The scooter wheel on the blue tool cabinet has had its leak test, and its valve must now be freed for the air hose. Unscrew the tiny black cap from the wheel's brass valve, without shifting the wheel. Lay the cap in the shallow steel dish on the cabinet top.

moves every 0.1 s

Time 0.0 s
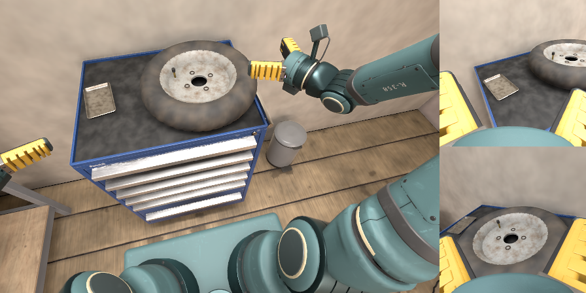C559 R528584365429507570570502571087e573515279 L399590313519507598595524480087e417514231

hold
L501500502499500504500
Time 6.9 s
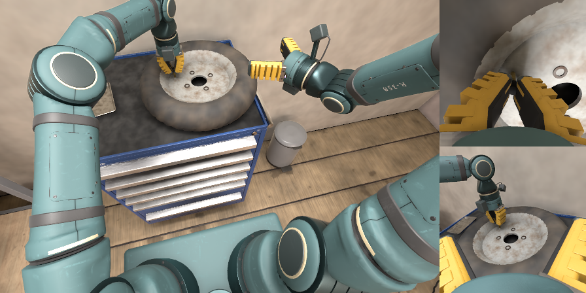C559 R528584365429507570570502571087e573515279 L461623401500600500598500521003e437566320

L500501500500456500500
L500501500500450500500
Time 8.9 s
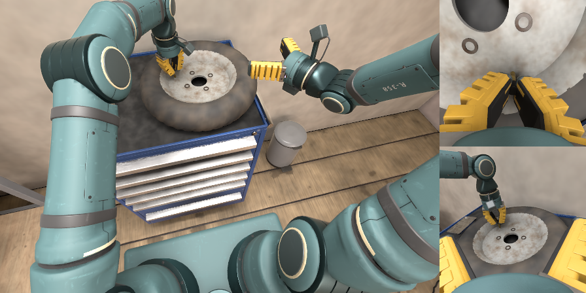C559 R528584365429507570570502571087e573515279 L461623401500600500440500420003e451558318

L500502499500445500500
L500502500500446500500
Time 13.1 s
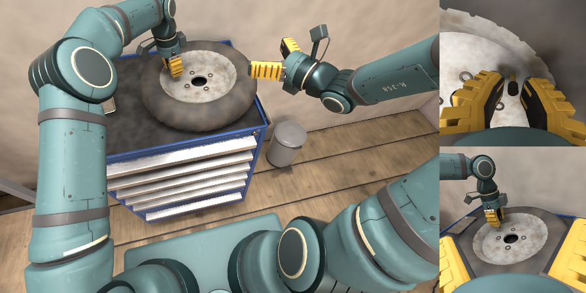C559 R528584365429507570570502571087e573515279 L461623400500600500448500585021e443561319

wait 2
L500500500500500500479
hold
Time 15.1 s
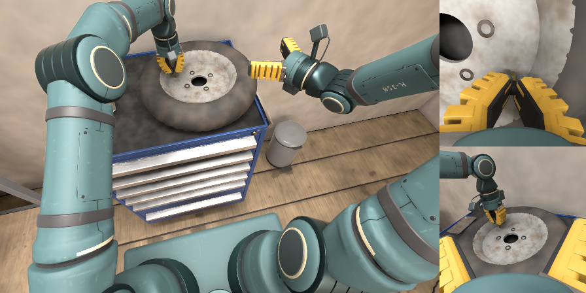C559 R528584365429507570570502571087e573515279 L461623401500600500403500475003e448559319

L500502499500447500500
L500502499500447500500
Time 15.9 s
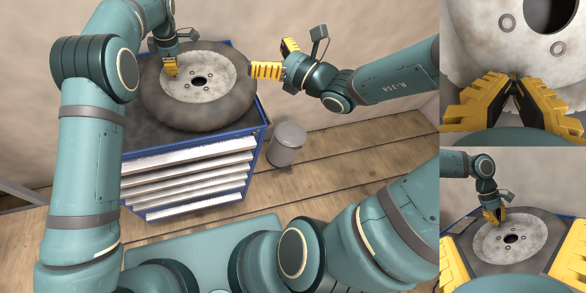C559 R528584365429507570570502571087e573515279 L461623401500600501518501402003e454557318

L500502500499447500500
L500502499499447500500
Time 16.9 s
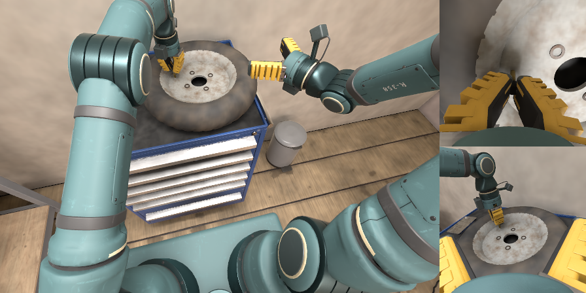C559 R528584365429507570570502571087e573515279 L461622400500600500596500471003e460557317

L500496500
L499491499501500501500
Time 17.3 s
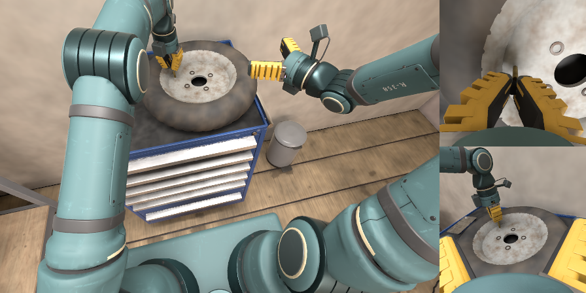C559 R528584365429507570570502571087e573515279 L460618400498600504596502471003e460554316

L481482496514500506500
L472484493520500508500
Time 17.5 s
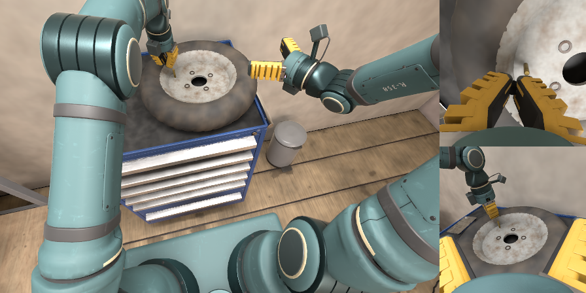C559 R528584365429507570570502571087e573515279 L455615399494599515595510472003e460547312

L460487488521500508500
L449490485519500507500e492464470
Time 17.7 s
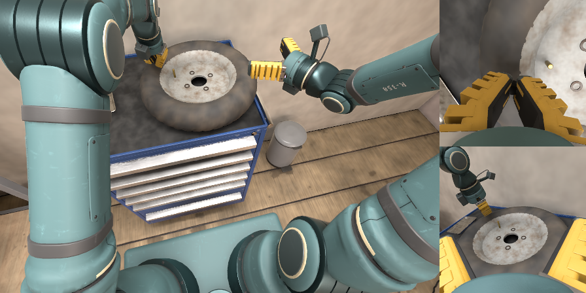C559 R528584365429507570570502571087e573515279 L447612397489595529595519474003e459538305

L441494484514500506500e485474476
L439498484510500505500e476482482
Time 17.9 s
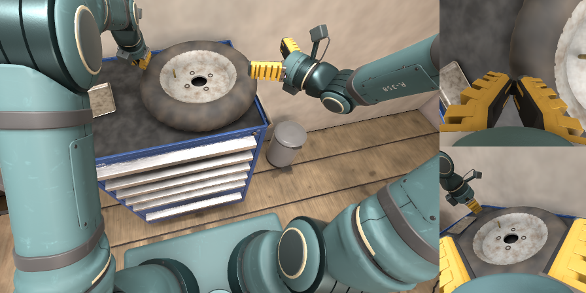C559 R528584365429507570570502571087e573515279 L434611393485591538594525476003e456532300

L440502483506500503500
L439505483504500502500
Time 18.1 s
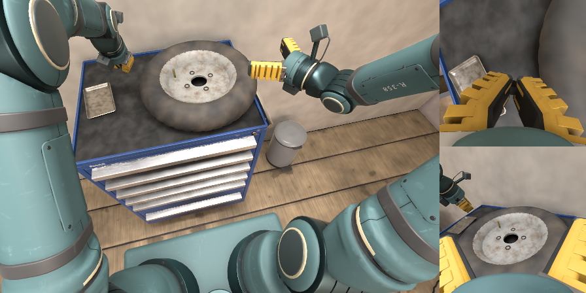C559 R528584365429507570570502571087e573515279 L422611390484589542593528477003e450530297

L441511484500500500500
L444517485497500499500
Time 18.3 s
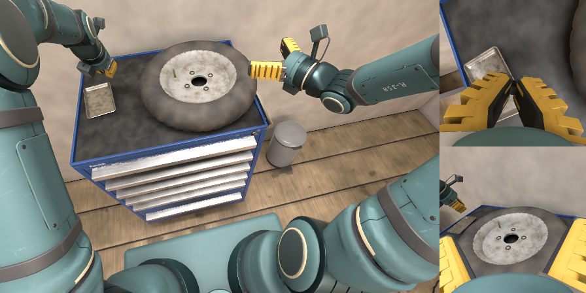C559 R528584365429507570570502571087e573515279 L410614386484590541593528477003e442529296

L452524487493500497500
L462530489490500496500
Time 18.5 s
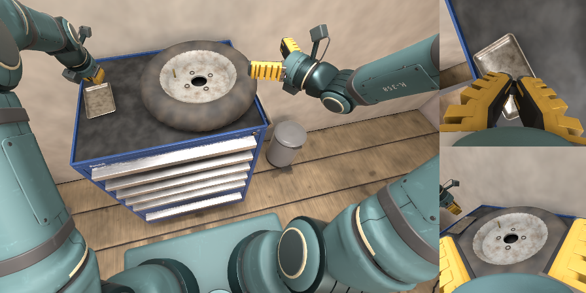C559 R528584365429507570570502571087e573515279 L400620384486592536594524475003e435532297

L477531493489500496500
L489529496490500496500
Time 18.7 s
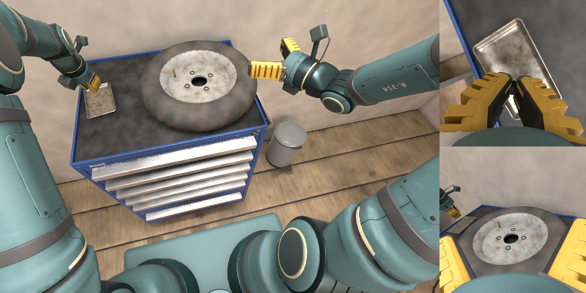C559 R528584365429507570570502571087e573515279 L396626382489595529595519474003e431536300

L497521499492500497500
L499512500495500498500
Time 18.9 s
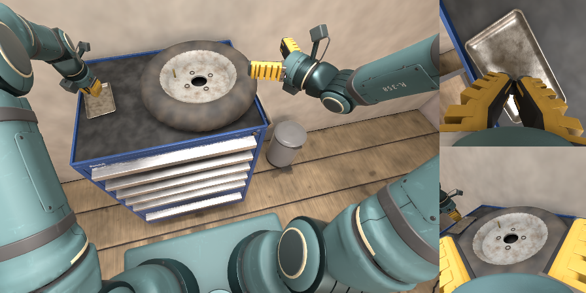C559 R528584365429507570570502571087e573515279 L395630382491597523595516473003e430540303

L500505500
hold
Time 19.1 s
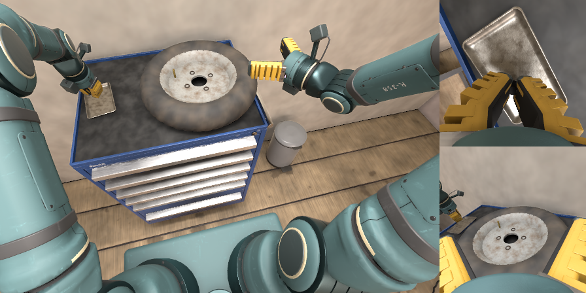C559 R528584365429507570570502571087e573515279 L395631382491597523595515473003e429541304

hold
L501505500497500499500
L501510500493500497500
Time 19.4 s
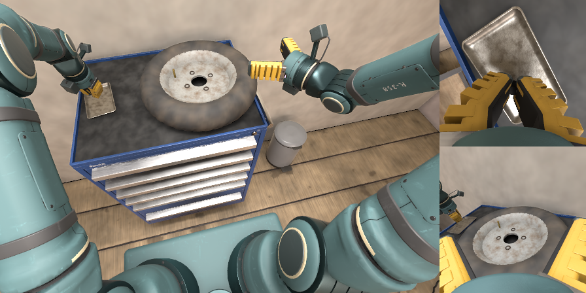C559 R528584365429507570570502571087e573515279 L395631382491597521595514472003e429542305

L500516500490500496500
L499518500489500496500
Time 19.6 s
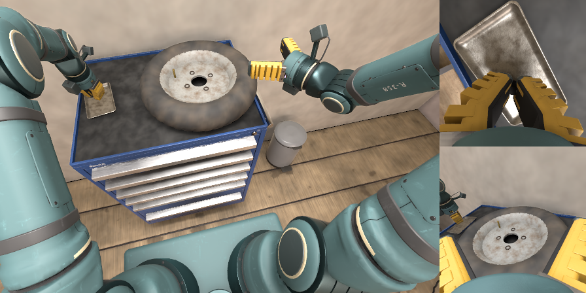C559 R528584365429507570570502571087e573515279 L395634382494599515595510471003e429546307

L500518499490500496500
L500515499493500497500
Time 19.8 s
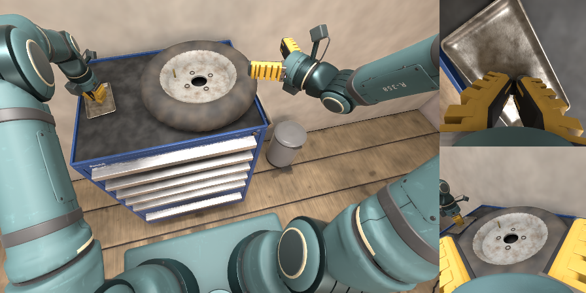C559 R528584365429507570570502571087e573515279 L395638382497600507596505471003e428551310

L500511500496500498500
L500507500
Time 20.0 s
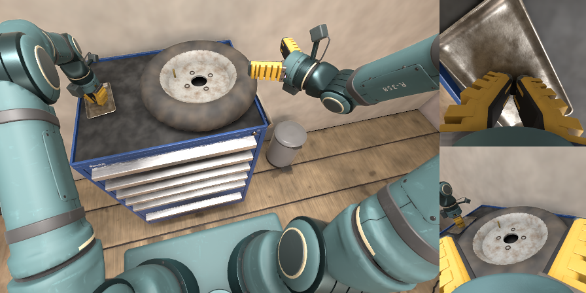C559 R528584365429507570570502571087e573515279 L396641382499600504596502471003e427553312

L500503500
hold
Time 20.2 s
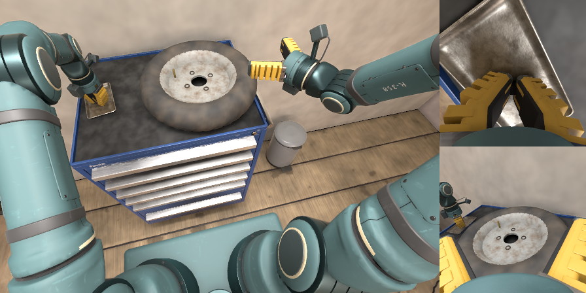C559 R528584365429507570570502571087e573515279 L395641382499600504596502471003e427554312

hold
L500502500
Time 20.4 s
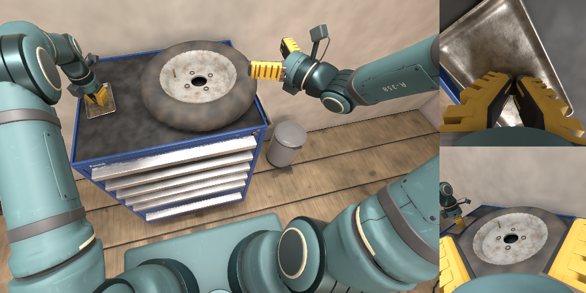C559 R528584365429507570570502571087e573515279 L395641382499600503596502471003e427554312

L500501500500500500516
hold
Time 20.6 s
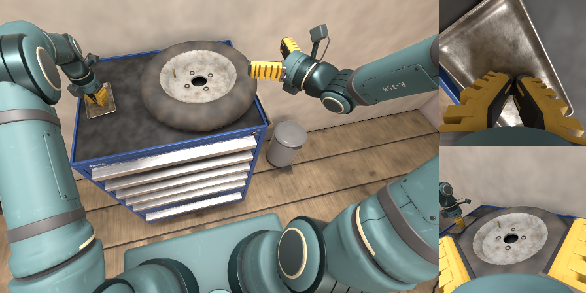C559 R528584365429507570570502571087e573515279 L396641382499600503596502471003e427554312

hold
hold
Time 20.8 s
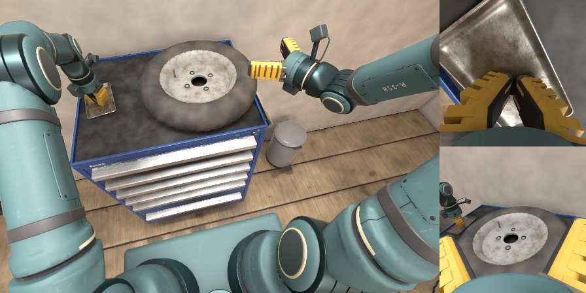C559 R528584365429507570570502571087e573515279 L396641382499600503596502471006e427554312

hold
hold
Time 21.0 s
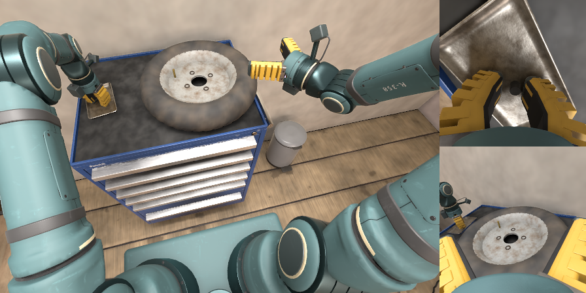C559 R528584365429507570570502571087e573515279 L396641382499600503596502471024e427554312

L499499500
L499495500
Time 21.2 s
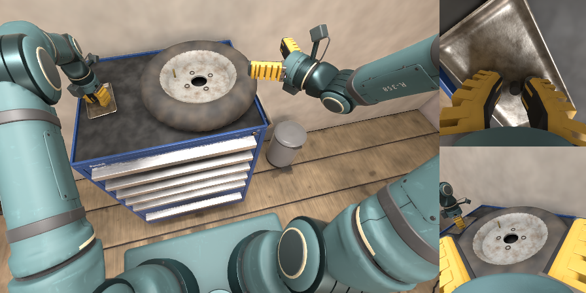C559 R528584365429507570570502571087e573515279 L396641382499600503596502471024e427554312

L500490500
L501479499503500501500
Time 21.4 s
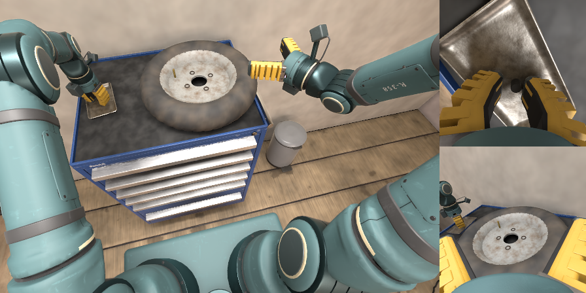C559 R528584365429507570570502571087e573515279 L396639382499600503596502471024e427553311

L501470498506500503540
L502462495513500505540
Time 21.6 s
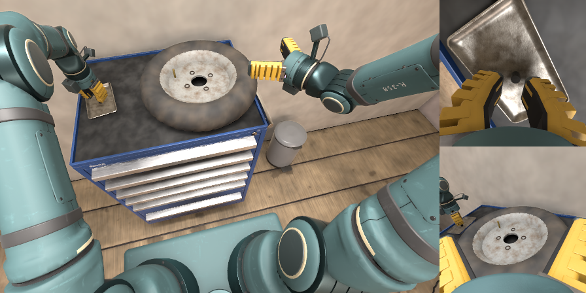C559 R528584365429507570570502571087e573515279 L395633381497600507596505471024e428548308

L503460493518500507540
L503462492517500507540e505460465
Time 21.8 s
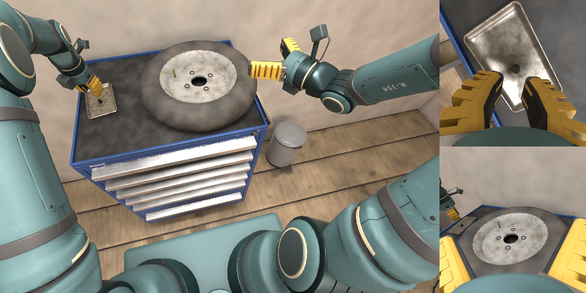C559 R528584365429507570570502571087e573515279 L396625380492598520595513472024e430539302

L503467492513500505540
L503477494507500503540
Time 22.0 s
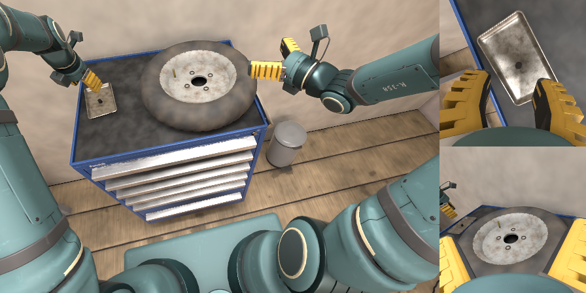C559 R528584365429507570570502571087e573515279 L397618379489595530594520474059e430532295

L502487496503500501527
hold
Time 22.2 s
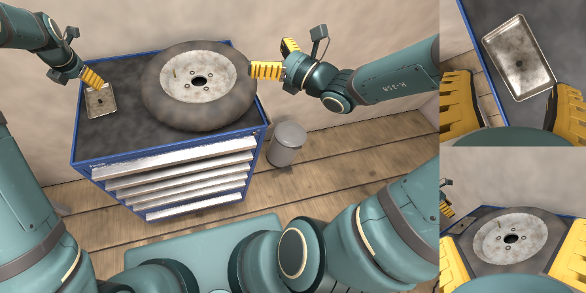C559 R528584365429507570570502571087e573515279 L397615378487594532594521474080e431529293

hold
L500500500
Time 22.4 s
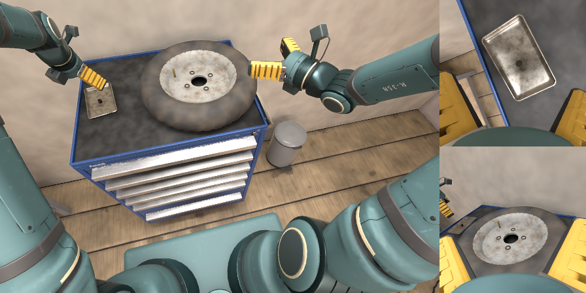C559 R528584365429507570570502571087e573515279 L397614377488594532594521474087e431529292

hold
hold
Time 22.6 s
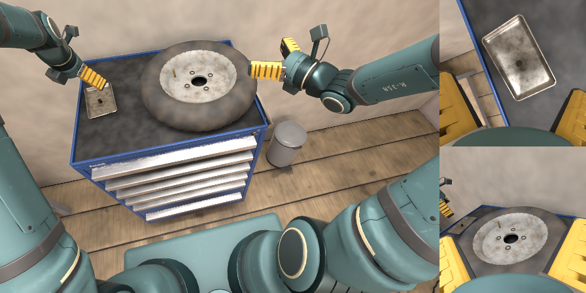C559 R528584365429507570570502571087e573515279 L397614377488594532594521474087e431529292

hold
hold
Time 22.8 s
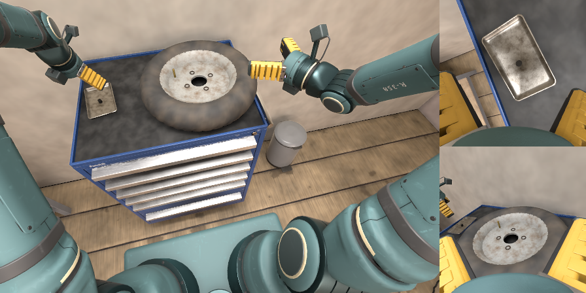C559 R528584365429507570570502571087e573515279 L397614377488594532594521474087e431529292

hold
hold
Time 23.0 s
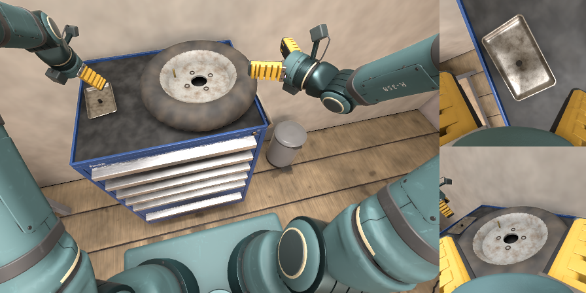C559 R528584365429507570570502571087e573515279 L397614377488594532594521474087e431529292

hold
hold
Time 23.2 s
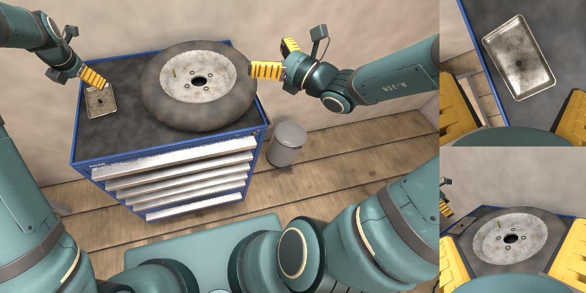C559 R528584365429507570570502571087e573515279 L397614377488594532594521474087e431529292

done
